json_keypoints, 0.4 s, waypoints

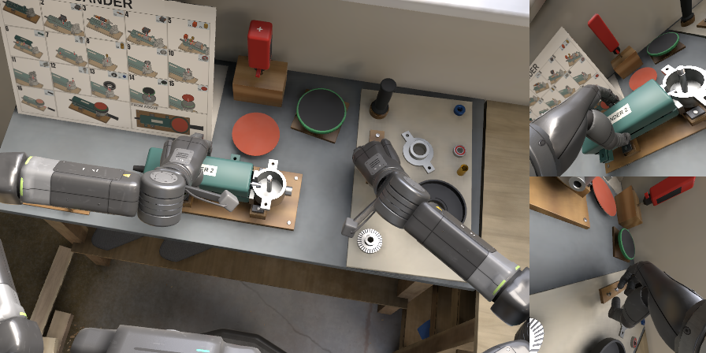R 543 -250 37, 28 -31 -91, 75 66 0, 8, tips 17 30 107, 18 63 108, 6 43 74, -10 40 66, -22 39 60. L 466 93 93, 10 0 -99, -99 1 -10, 54, tips 15 -11 124, 23 -80 126, 6 -80 125, -10 -43 56, -22 -42 51. Base. Camera 72 -94 1143, 36 5 -93, 16 -99 0
{"right": {"points": [509.3, -211.8, 146.2, 532.7, -258.9, 37.5, 553.6, -240.3, 37.5], "thumb": [17.4, 30.4, 106.7], "index": [17.9, 63.5, 107.7], "middle": [6.4, 43.2, 73.9], "ring": [-9.7, 40.3, 65.7], "little": [-21.7, 39.1, 59.5]}, "left": {"points": [453.5, 92.7, 212.7, 428.7, 93.7, 89.6, 502.5, 92.7, 97.1], "thumb": [14.7, -10.7, 124.2], "index": [23.4, -80.0, 125.5], "middle": [6.3, -79.9, 125.2], "ring": [-9.9, -43.2, 55.6], "little": [-22.1, -42.0, 50.5]}, "base": [0.0, 0.0, 0.000]}

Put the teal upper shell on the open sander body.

{"right": {"points": [509.4, -211.8, 146.0, 532.6, -259.0, 37.2, 553.8, -240.2, 37.2], "thumb": [17.3, 30.0, 106.5], "index": [17.9, 63.3, 108.0], "middle": [6.3, 44.0, 74.8], "ring": [-9.8, 40.2, 65.0], "little": [-21.5, 39.1, 59.7]}, "left": {"points": [453.2, 92.9, 209.3, 435.8, 93.8, 86.9, 494.9, 93.0, 92.9], "thumb": [16.3, -34.4, 120.2], "index": [22.8, -69.7, 124.0], "middle": [6.1, -67.1, 122.2], "ring": [-10.0, -42.6, 55.8], "little": [-21.5, -41.6, 50.8]}, "base": [0.0, 0.1, 0.000]}
